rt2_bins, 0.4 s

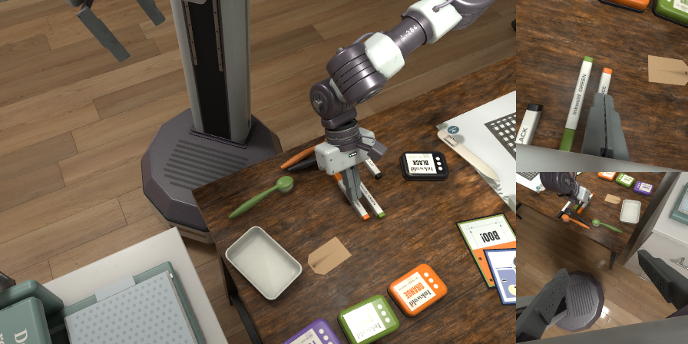R 318 70 1062, 13 62 -78, 99 -6 12, 104. L 344 498 775, 41 40 -82, 71 -71 0, 0. Camera 806 439 1553, -51 -16 -85, -31 95 0

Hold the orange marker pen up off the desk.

0 128 128 128 128 128 128 0 132 125 145 128 128 128 177
